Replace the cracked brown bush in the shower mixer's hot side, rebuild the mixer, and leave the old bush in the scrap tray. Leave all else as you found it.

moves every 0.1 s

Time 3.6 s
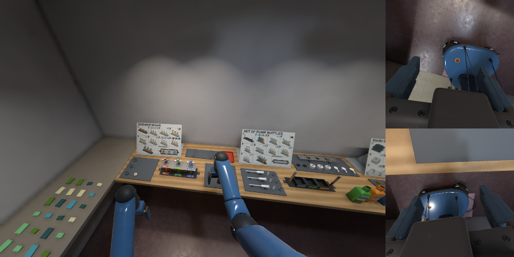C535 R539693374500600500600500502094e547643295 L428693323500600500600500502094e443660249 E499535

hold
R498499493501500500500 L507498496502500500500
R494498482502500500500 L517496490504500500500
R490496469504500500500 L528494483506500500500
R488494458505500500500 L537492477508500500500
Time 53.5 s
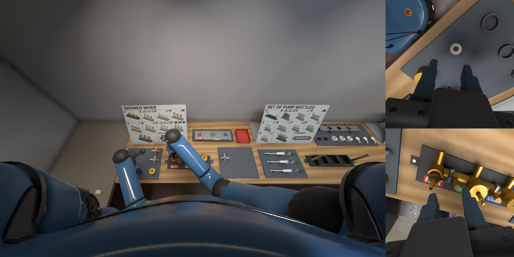C557 R474689324501600500587499549039e531647268 L413706306500600500438500579040e450652235 E500557

R470500500 L484502499500509500500
R484500501 L492501499500505500500
hold
R501499500
L501499500
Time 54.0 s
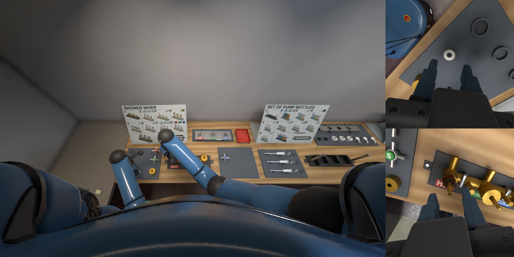C557 R468689324500600500587500549039e525645270 L410707306500600500444500583040e450652237 E500557

hold
hold
R500510500 L498508499
R500519500 L498517497
R500523500 L499520497
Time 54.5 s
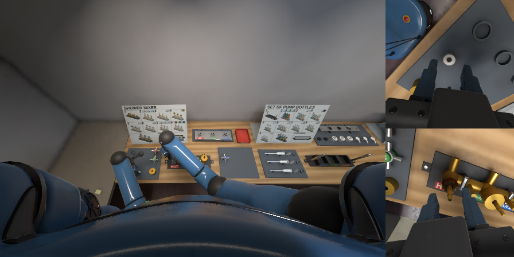C557 R468693324500600500587500549039e526645270 L410710306500600500443500582040e450652237 E500557

R500523500 L500520499
R501521500 L500518500
R500518500 L500515500
R500510500 L500509499
R500503500
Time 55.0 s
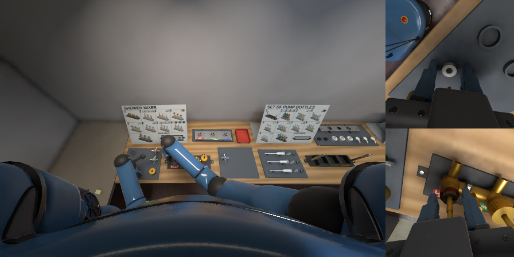C557 R468704324500600500587500549039e526645269 L409719305500600500443500582040e450652237 E500557

hold
L500499500
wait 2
R500500500500500500472 L500500500500500500472
hold
R500499499
hold
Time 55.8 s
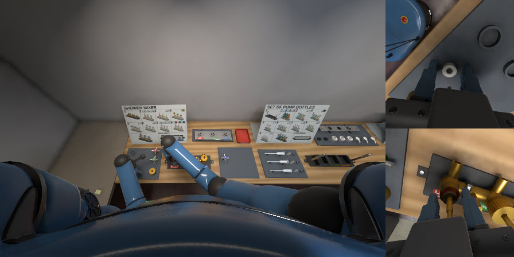C557 R468704324500600500587500549031e527645269 L409719305500600500443500582033e450652237 E500557

hold
R500500500
hold
hold
R500493500
R500480500
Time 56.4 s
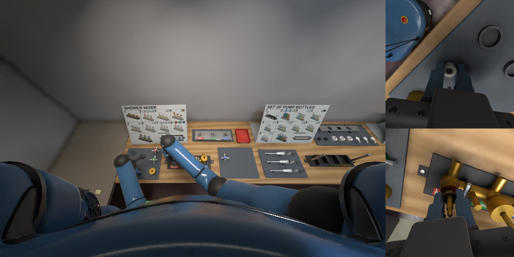C557 R468701324500600500587500549021e527645269 L409719305500600500443500582022e450652237 E500557

R500470500
R500466500
R505471501 L500492500
R515482504500501500500 L500479500
R529492507500502500500 L503466501
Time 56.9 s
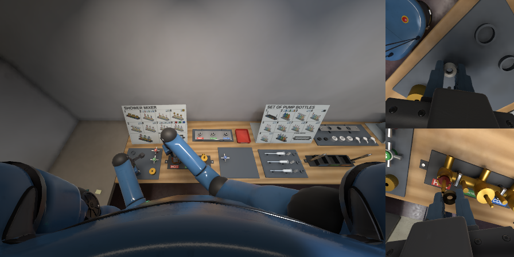C557 R473687326499600501588500548021e528645270 L410713305500600500443500582022e451652236 E500557

R542497510499504499500 L507456502
R549499511499504499500 L515452505
R551500512500504500500 L524455508
R551501513501504500500 L534464511
R550501513500505499500 L542475514
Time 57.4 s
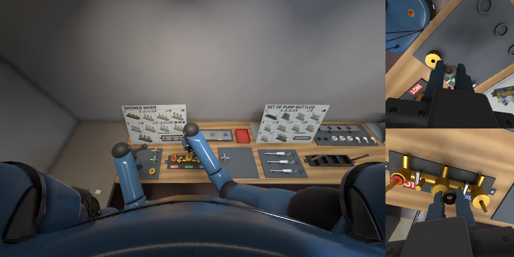C557 R499687332499600500591501541021e539649266 L422691309499600500443499582022e448652236 E500557

R550502514500505499500 L547486516
R550503515500504499500 L550495518
R550505516500504499500 L551499518
R549506517501505499500 L551501518
R549507517501505500500 L551503517
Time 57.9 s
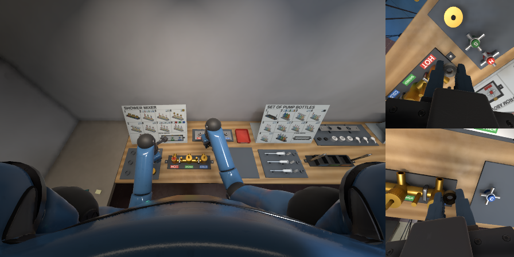C557 R527689340500600500595500532021e546650265 L449689318499600500443500582022e445652241 E500557

R549508517500504500500 L551503517
R548509519500504499500 L546502516
R547510520500504499500 L536501512500500500500
R547510521500505499500 L523501508
R546511521501505499500 L510501504
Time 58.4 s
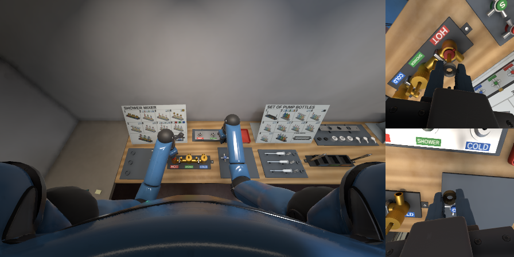C557 R553695350499600500597501524021e552649271 L468690324499600500443500582022e446652250 E500557

R545512522501504499500
R545513522500504499500
R545513522500504500500
R545514522501504500500
R545514523501505499500
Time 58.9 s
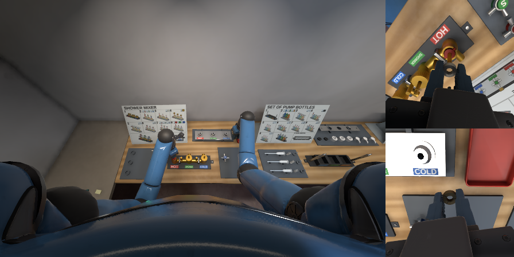C557 R578703362499600500599501517021e560644283 L468690325500600500443500582022e446652251 E500557

R544513523500505499500
R539511520500504499500
R530508515
R519505510501502500500
R508501504501501500500
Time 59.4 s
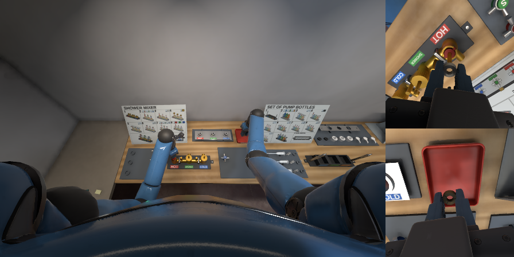C557 R595708370500600500599501511021e569635295 L468690324499600500443500582022e446652251 E500557

hold
hold
hold
hold
R500500501
R500500501
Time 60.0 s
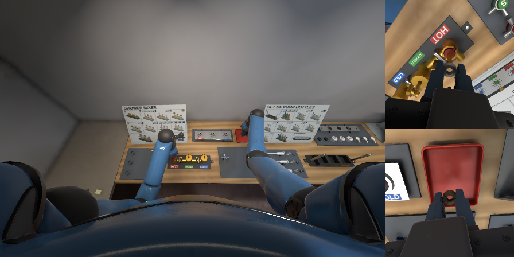C557 R595708370500600500599500511021e570635295 L468690325499600500443500582022e446652251 E500557

hold
R499500500
hold
hold
R500506500500498500500 L500507499
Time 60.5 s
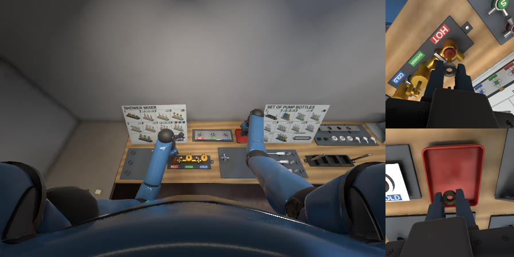C557 R595708370500600500599500511021e570635296 L468690325499600500443500582022e446652251 E500557

R500512499500497500500 L500514499
R500517499500498500500 L500516500
R500520500 L500516500
R500520500 L500517500
R500518500 L500517500
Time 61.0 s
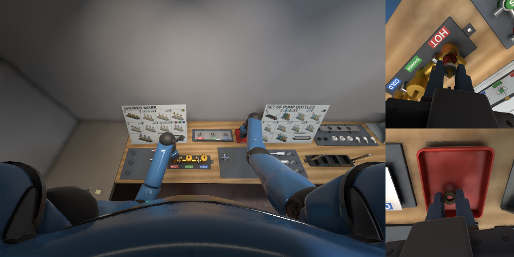C557 R595717370500600500599500514021e571633299 L468698324499600500443500582022e446653249 E500557

R500511499 L500515500
R500503500500500500511 L500513499500500500519
L500508499
hold
hold
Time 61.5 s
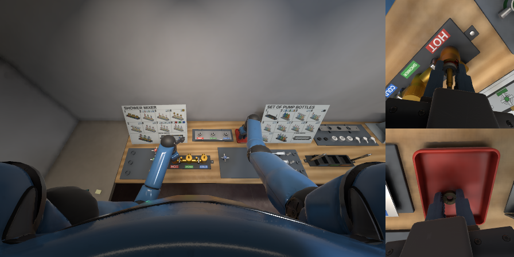C557 R595720370500600500599500514021e571632300 L468704324499600500443500582029e445653248 E500557

hold
hold
hold
hold
hold
hold
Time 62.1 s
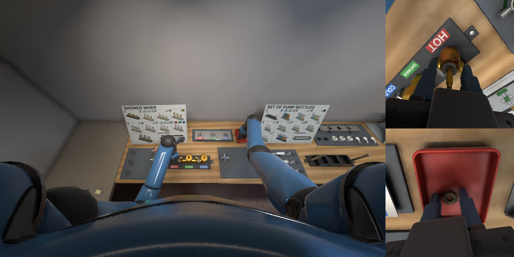C557 R595720370500600500599500514032e571632300 L468704324499600500443500582041e445653248 E500557

hold
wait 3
R500486499 L500488500
R500474499500499500500 L500476500
R498473500501495500500 L499469500
R495477500500490500500 L497468498500499500500
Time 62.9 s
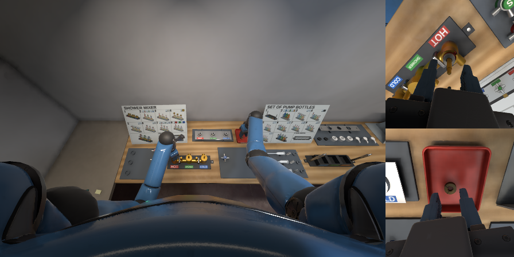C557 R594712370500600501598500517032e570635296 L468695324499600500443500582041e446653249 E500557

R493480500500485500500 L485479492500496500500
R492481501500483500500 L472492486500492500500
R491482501500482500500 L463501481500488500500
R490482501500482500500 L458505478500486500518
R489484501500482500500 L458510478500486500500
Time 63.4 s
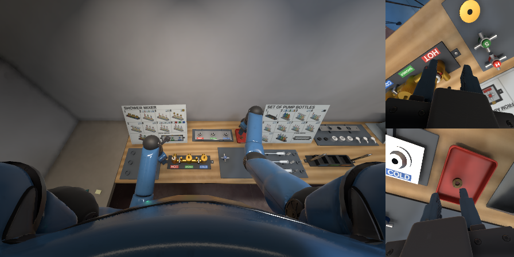C557 R590701371500600501588500547032e567637294 L453691317500600500430500572041e444652240 E500557

R488486501500482500540 L460516479500486500500
R487489501499482500540 L464523481499487501500
R485490502499482500540 L469528484499488501500
R483492503500482500540 L477527488500490501500
R482494502500482500540 L486522493500493501500
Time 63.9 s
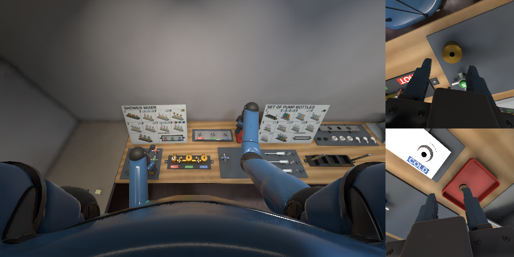C557 R581695372500600500564500577051e564638294 L434704307500600500415500552059e447651229 E500557

R481495502500482500540 L493512496
R481496502500482500536
R480497502500482500500 L500500500
R480497502500482500500
R479497502500482500500
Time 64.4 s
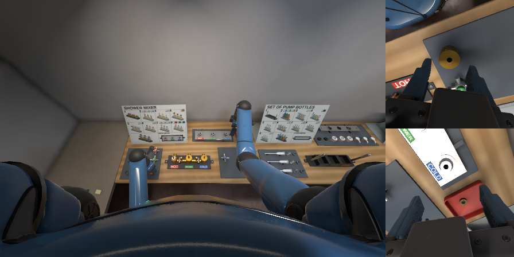C557 R570693373500600500534500594094e560638294 L433706307500600500414500551059e448651228 E500557

R479498502500483500500
R479498502500483501500
R481497502500483501500
R484497501500486500500
R488498501500490500500
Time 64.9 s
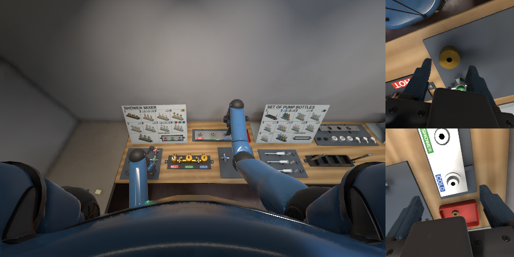C557 R560692374500600500505500600094e556638294 L433706307500600500414500551059e448651229 E500557

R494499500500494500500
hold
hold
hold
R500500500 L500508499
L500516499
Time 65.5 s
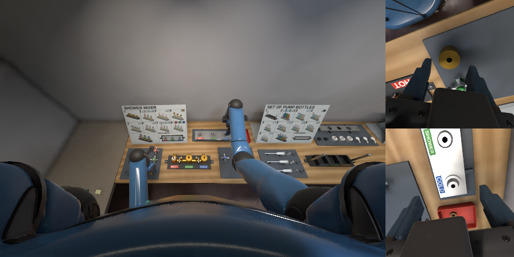C557 R559692374500600500501500600094e555638294 L433707307500600500414500551059e448651228 E500557

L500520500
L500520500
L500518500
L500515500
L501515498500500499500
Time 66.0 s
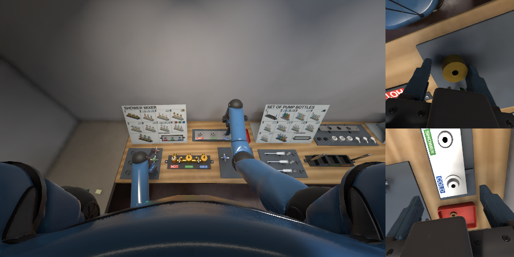C557 R559692375500600500501500600094e555638295 L432715308498600501414498551059e448651229 E500557

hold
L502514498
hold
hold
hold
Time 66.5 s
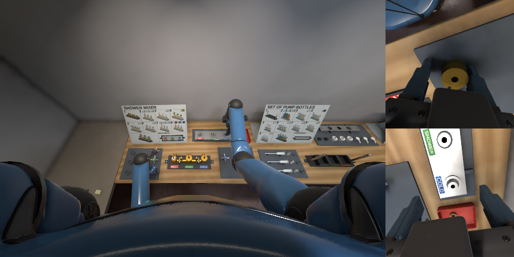C557 R559692374500600500501500600094e555638294 L433718306499600500414499551059e448651228 E500557

hold
L501484498
L501470499
L500467500
L500473500
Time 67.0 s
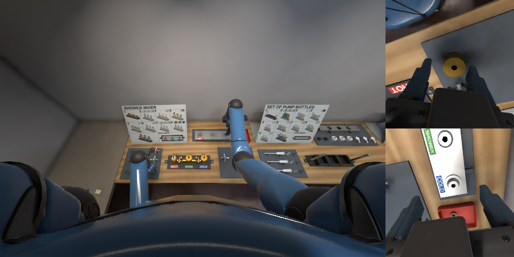C557 R559692374500600500501500600094e555638295 L433708307500600500414500551059e448651228 E500557

L500484500
hold
L500499500
hold
L500501500
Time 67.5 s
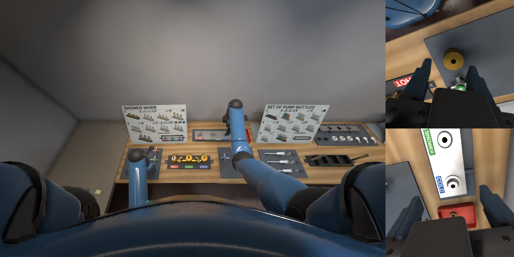C557 R559692374500600500501500600094e555638295 L433704307500600500414500551059e448651228 E500557

L498508504
L495516507
L496522505
L499523502
L500521500
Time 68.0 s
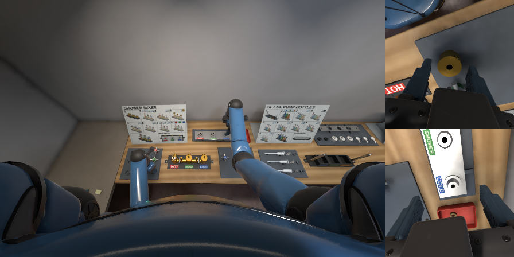C557 R559692374500600500501500600094e555638294 L432713309500600500414500551059e448651230 E500557

L500517499
L500510499
hold
hold
hold
L500500500500500500462
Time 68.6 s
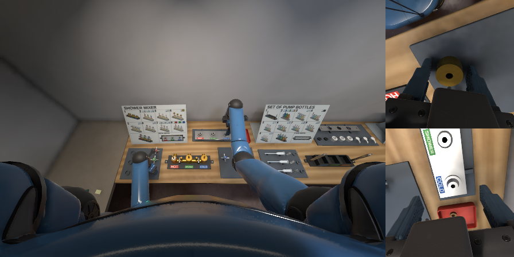C557 R559692374500600500501500600094e555638294 L431718309500600500414500551059e448651231 E500557

hold
hold
hold
hold
hold
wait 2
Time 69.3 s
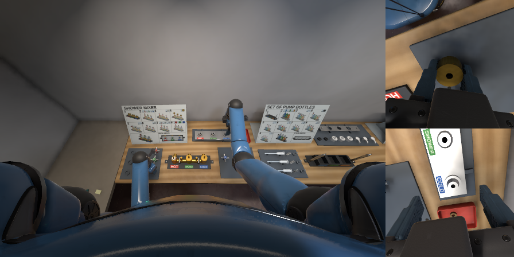C557 R559692374500600500501500600094e555638294 L431718309500600500414500551040e448651231 E500557

L500492500
L500479500
L502465501
L507454503
L515452506
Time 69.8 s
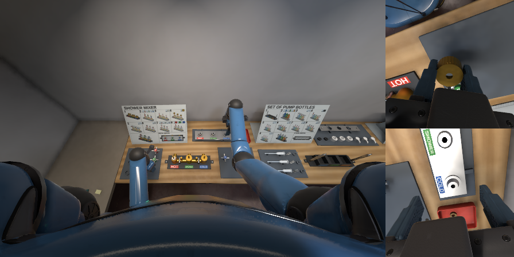C557 R559692374500600500501500600094e555638294 L433704309500600500414499551040e448651231 E500557

L525456511
L534465516
L542477519
L548488521
L550496522
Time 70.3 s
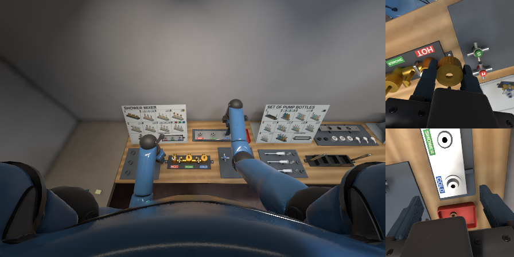C557 R559692374500600500501500600094e555638294 L449688316499600500414499551040e444652241 E500557

L545500520
L535501516
L523501510
L510501504
hold
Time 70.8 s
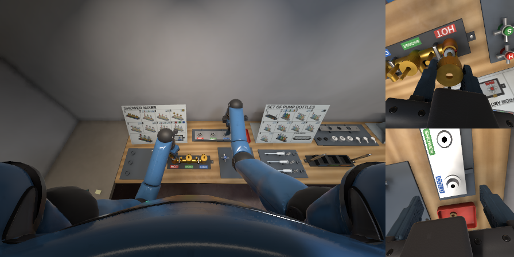C557 R559692374500600500501500600094e555638294 L468688324500600500414500551040e446652251 E500557

hold
L500499500
L500504500
L500512500
L500517500
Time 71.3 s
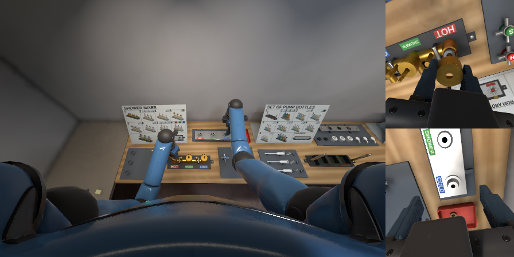C557 R559692374500600500501500600094e555638294 L468691324500600500414500551040e446653250 E500557

L500519500
L500520499
L500520499
L500519500
L500517500
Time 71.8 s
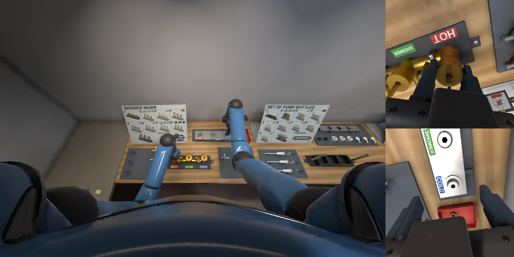C557 R559692374500600500501500600094e555638294 L468702324500600500414500551040e445653248 E500557

L500512500
L500505500
hold
hold
L500500500500523500500
